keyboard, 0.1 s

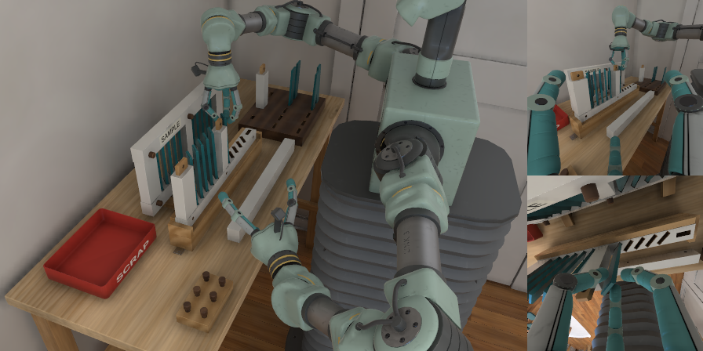R -93 659 1103, 5 99 -14, 91 1 40, 20, tips 0 -19 146, 15 9 145, -15 9 146. L 0 651 736, -31 -6 95, 83 -50 24, 142, tips 0 82 147, 71 -41 147, -71 -41 147. Base. Camera 847, 1 61 79, 100 -2 0

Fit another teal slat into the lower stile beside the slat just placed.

R> r2 z3
